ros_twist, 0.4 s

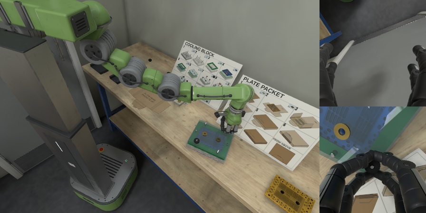R 225 -777 72, 0 0 -100, 88 48 0, 0, tips 20 -2 144, 18 5 146, -18 6 146, -18 -4 146. L 134 488 -8, 0 0 -100, -70 71 0, 126, tips 18 74 147, 18 -74 147, -18 -74 147, -18 74 147. Base. Camera -447 -696 832, 64 28 -71, 41 -91 0

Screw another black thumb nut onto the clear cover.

right_twist: {linear: {x: -0.001, y: 0.001, z: 0.002}, angular: {x: -0.01, y: 0.02, z: -0.68}}
right_gripper: {position: 0.000}
right_thumb: {thumb_x: 0.000, thumb_y: 0.000, thumb_z: 0.000}
right_index: {index_x: 0.000, index_y: 0.000, index_z: 0.000}
right_middle: {middle_x: 0.000, middle_y: 0.000, middle_z: 0.000}
right_ring: {ring_x: 0.000, ring_y: 0.000, ring_z: 0.000}
left_twist: {linear: {x: 0.000, y: 0.000, z: 0.000}, angular: {x: 0.00, y: 0.00, z: 0.00}}
left_gripper: {position: 0.126}
left_thumb: {thumb_x: 0.000, thumb_y: 0.000, thumb_z: 0.000}
left_index: {index_x: 0.000, index_y: 0.000, index_z: 0.000}
left_middle: {middle_x: 0.000, middle_y: 0.000, middle_z: 0.000}
left_ring: {ring_x: 0.000, ring_y: 0.000, ring_z: 0.000}
cmd_vel: {linear: {x: 0.000, y: 0.000}, angular: {z: 0.000}}
